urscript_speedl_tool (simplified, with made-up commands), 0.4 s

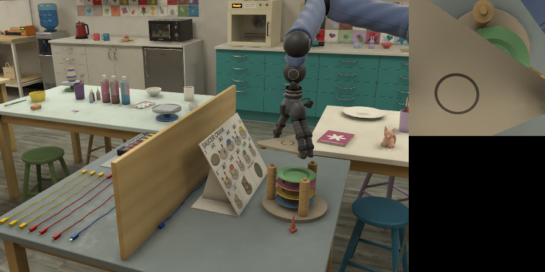R 303 539 1405, 0 100 1, 39 0 -92, 152, tips 0 -97 174, 15 95 176, -15 93 176. Base. Camera 786, -1 34 94, 100 2 0

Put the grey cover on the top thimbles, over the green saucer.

speedl(in_tool([-0.115, 0.072, 0.012, -0.02, -0.01, 0.60]), a=5)
rq_move(1)
set_thumb([0.000, 0.000, 0.000])
set_index([0.000, -0.005, 0.002])
set_middle([0.000, 0.000, 0.000])
set_base([0.000, 0.000, 0.000])
